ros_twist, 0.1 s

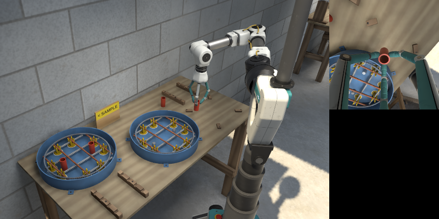R 271 -384 136, 0 0 -100, -80 60 0, 23, tips 0 -19 199, 16 10 199, -14 7 199. Base. Camera 348 1041 1073, 6 -82 -57, -99 -10 4

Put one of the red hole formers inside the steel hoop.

twist: {linear: {x: 0.166, y: 0.168, z: -0.008}, angular: {x: 0.00, y: 0.00, z: 0.00}}
gripper: {position: 0.008}
thumb: {thumb_x: 0.000, thumb_y: 0.000, thumb_z: 0.000}
index: {index_x: 0.000, index_y: 0.000, index_z: 0.000}
middle: {middle_x: 0.008, middle_y: 0.021, middle_z: -0.001}
cmd_vel: {linear: {x: 0.000, y: 0.000}, angular: {z: 0.00}}
